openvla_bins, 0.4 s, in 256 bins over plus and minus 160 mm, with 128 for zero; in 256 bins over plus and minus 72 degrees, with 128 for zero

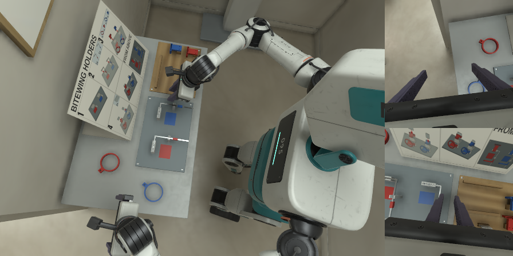R -81 -134 950, -44 18 88, 12 -96 26, 30. L -241 291 753, -45 21 87, 11 -95 29, 128. Base. Camera 960, 11 -28 -95

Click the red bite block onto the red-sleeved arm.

157 62 157 127 128 128 74 128 128 128 128 128 128 255 128 128 128
